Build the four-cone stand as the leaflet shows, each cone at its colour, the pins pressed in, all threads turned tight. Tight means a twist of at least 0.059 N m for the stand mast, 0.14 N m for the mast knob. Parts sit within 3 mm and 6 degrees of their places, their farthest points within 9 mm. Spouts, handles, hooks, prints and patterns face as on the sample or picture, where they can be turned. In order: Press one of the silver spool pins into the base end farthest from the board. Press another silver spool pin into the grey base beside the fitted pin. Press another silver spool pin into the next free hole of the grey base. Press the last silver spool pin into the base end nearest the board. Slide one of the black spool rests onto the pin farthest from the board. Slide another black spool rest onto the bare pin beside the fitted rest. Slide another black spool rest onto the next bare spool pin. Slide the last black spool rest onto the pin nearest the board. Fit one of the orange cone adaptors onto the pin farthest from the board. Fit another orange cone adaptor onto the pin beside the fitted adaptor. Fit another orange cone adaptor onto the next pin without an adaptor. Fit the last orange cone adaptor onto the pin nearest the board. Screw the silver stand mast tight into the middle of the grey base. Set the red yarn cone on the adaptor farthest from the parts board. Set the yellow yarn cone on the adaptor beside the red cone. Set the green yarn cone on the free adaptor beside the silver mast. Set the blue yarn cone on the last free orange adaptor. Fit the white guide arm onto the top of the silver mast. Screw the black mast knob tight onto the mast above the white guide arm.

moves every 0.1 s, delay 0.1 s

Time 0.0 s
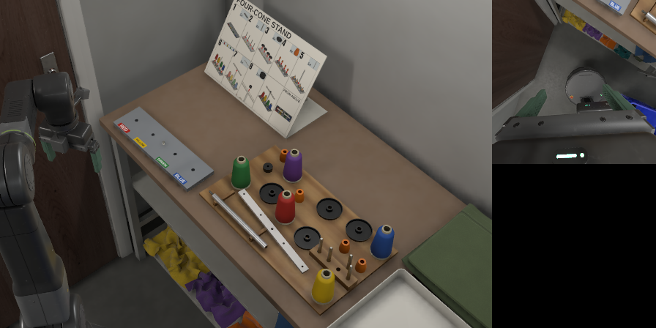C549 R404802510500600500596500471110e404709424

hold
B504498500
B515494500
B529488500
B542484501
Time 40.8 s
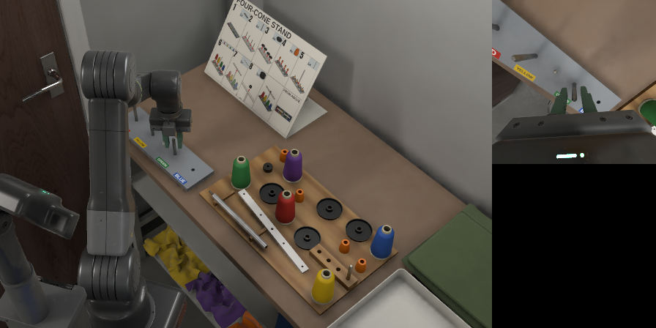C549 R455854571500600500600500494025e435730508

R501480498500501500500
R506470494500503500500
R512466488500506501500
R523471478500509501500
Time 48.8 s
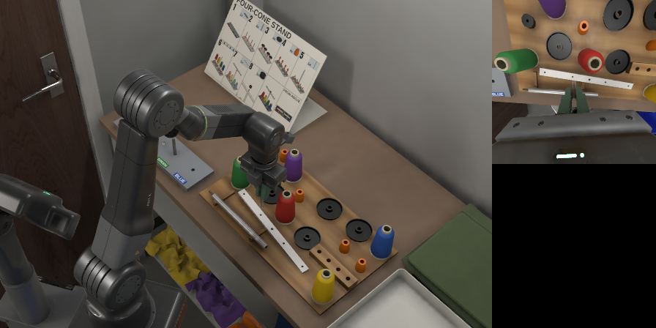C549 R513838518501600500580499440008e456717477

R459499536500488500500
R459499536501488500500
R459499536501487501500
R460500536500487501500
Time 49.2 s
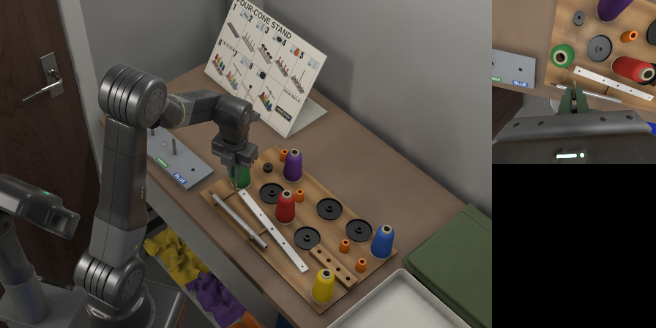C549 R495838533501600500590499456008e449717482

R460501535500488500500
R460503535501488500500
R462506533501488501500
R466510530500489501500
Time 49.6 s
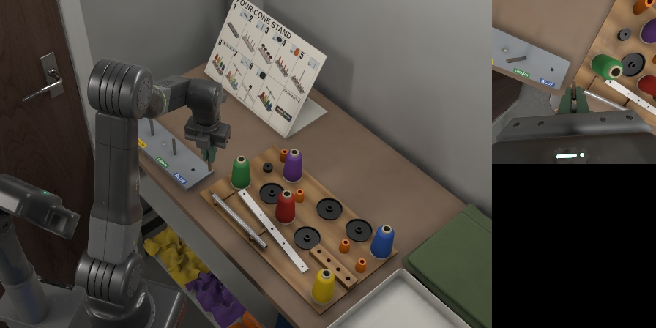C549 R478839549501600500596499473008e443719489

R476514521
R487514511501498500500
R496509503
hold
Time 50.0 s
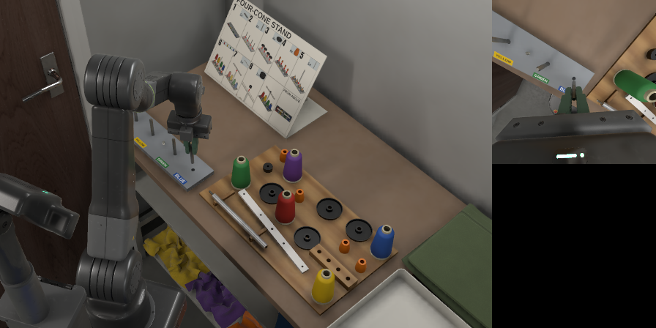C549 R469844557500600500598500481008e441722496

hold
R500499499
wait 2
R500499498
R501499498
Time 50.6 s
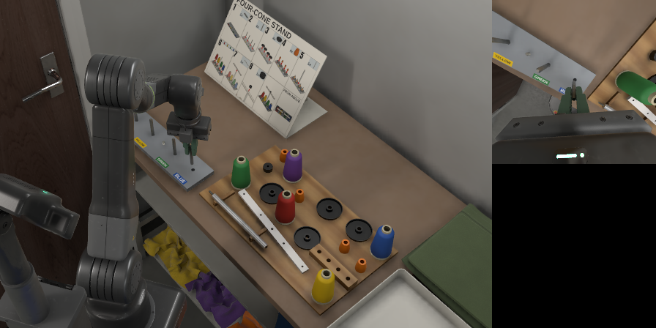C549 R469845557500600500598500481008e441722496

hold
R500499499
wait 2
R500506499
R500512498
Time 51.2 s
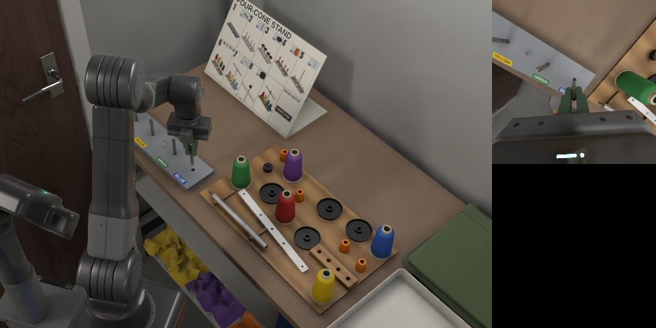C549 R469845557500600500598500481008e441723496

R500512499
R500508499
R499506499
R499506499
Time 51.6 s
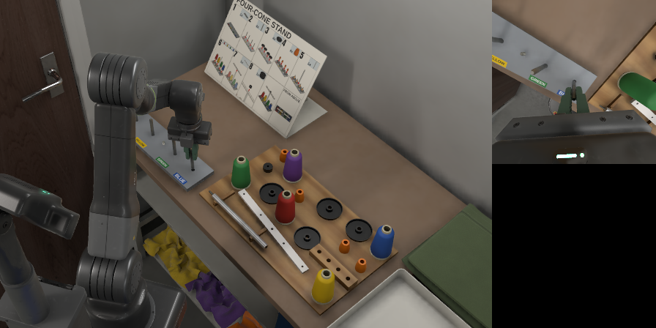C549 R469850557500600500598500481008e442724499

R500505499
R500506499
R500507499
R499507499
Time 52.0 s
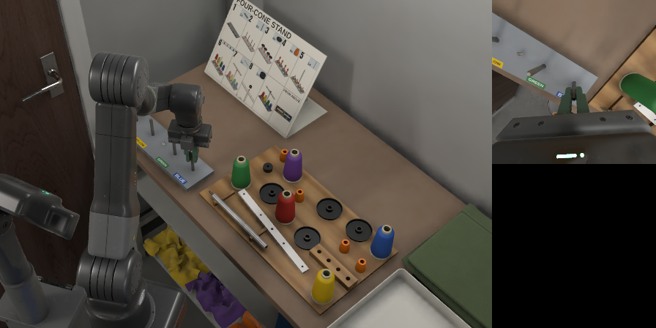C549 R469852557500600500598500481008e442725500

R499508499
R499508499
R499508499
hold
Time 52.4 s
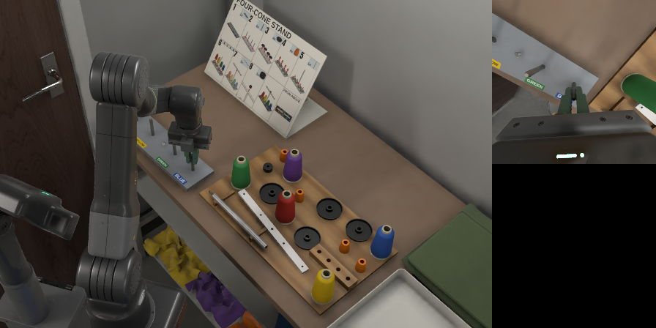C549 R469853557501600501598500481008e442726501

hold
R499504499499500501517
R499502499
R499501499
R499501499500500500500
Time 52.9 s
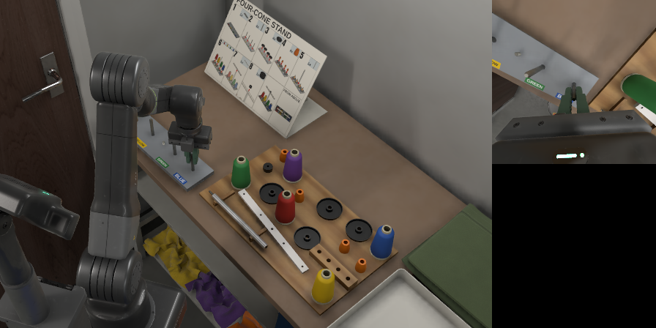C549 R469854557500600500598500481018e442726501

hold
hold
hold
hold
R500490499500500500508
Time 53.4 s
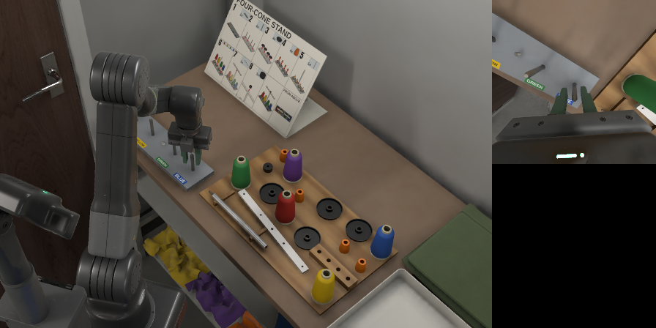C549 R469854557500600500598500481025e442726501

R500480499
R503467498
R509460496500501500500
R523463491500502500500
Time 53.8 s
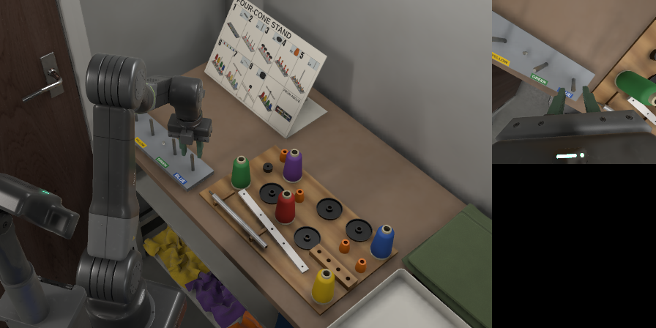C549 R471841556500600500598500481033e441721493

R537472485500503500500
R546482482500503500500
R548489481500503500500
R549494481500503500500
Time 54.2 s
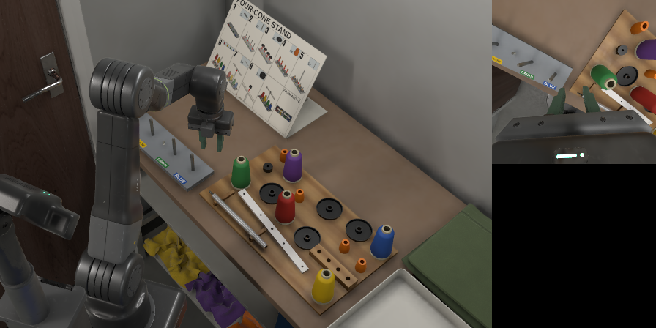C549 R489832549500600500597500476033e448719487

R550498480500503500500
R550503480500503499500
R549508481500503499500
R545517482
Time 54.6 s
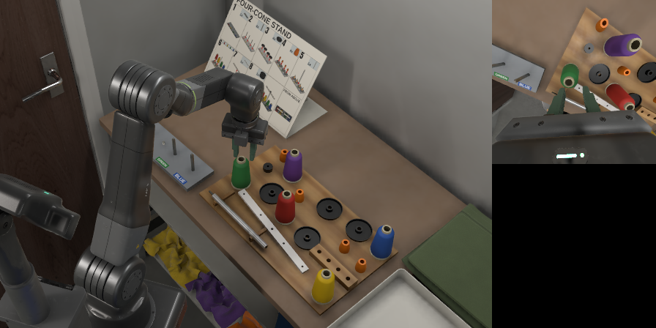C549 R511834541499600500596501472033e458721487

R540526484500502499500
R529536488499503499500
R518540493500503499500
R508534496
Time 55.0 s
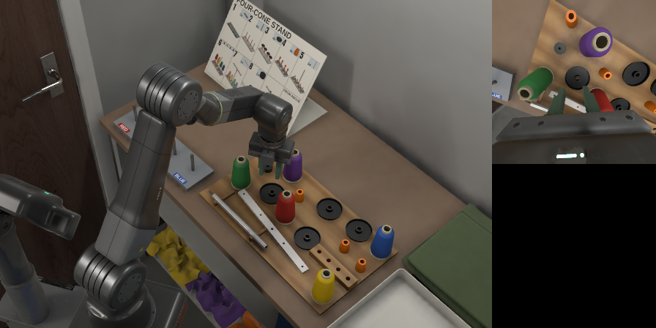C549 R524848536500600500595500469033e469728493

R502523498
R498511499500500500500
R498503500
hold
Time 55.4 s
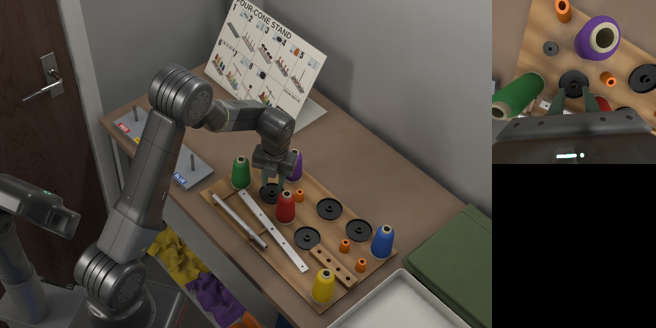C549 R525855536500600500595500468033e472731496

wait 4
R498499499
hold
hold
hold
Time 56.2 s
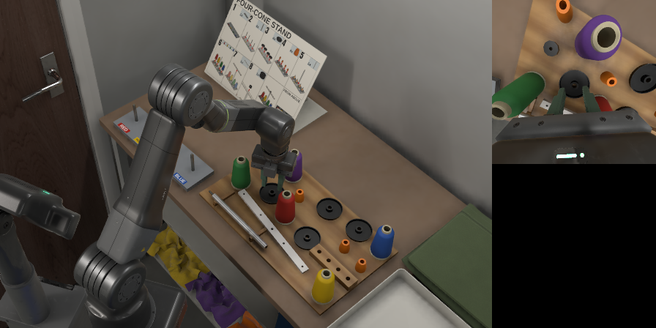C549 R525855536500600500595500468033e472731495

R499505500
R499511500
R499514499
R499513499
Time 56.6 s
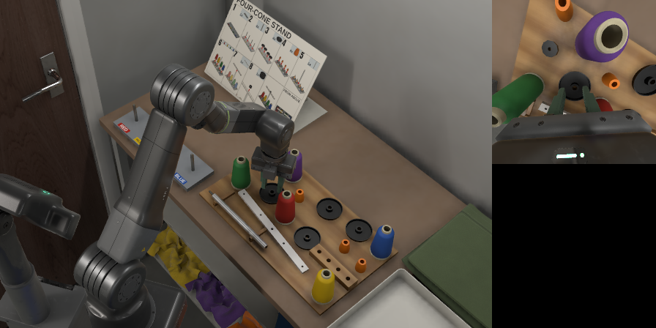C549 R524859536500600500595500468033e473733497

R499511499
R499509500
R500504500
hold
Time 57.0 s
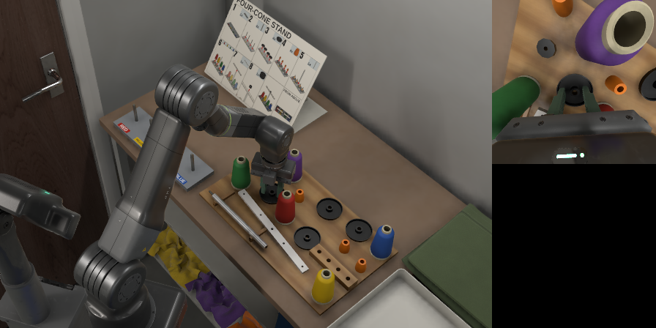C549 R525863536500600500595500468033e475735499

R499499499
hold
R499499499500500500481
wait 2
R499499500
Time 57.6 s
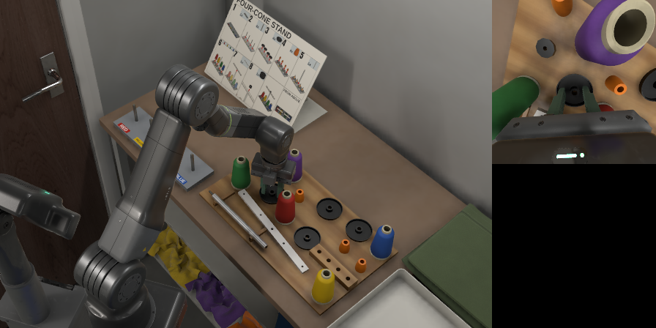C549 R525863536500600500595500468029e475735499

hold
R499499500500500499495
hold
R499499499500500500500
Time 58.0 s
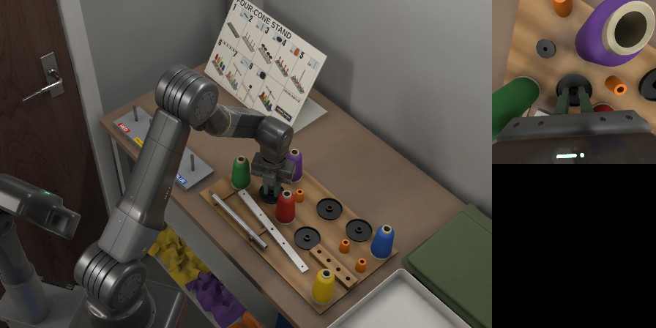C549 R525863536500600500595500468017e475735499

hold
hold
hold
R499490500
R499479500
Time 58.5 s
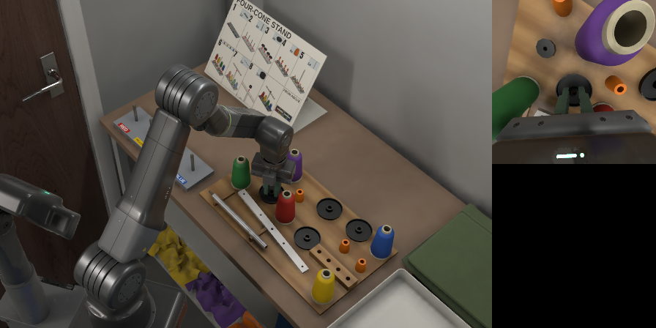C549 R525862536500600500595500468017e474734499

R498465500500498500500
R496456501500496500500
R490451505500496500500
R483452511500495500500
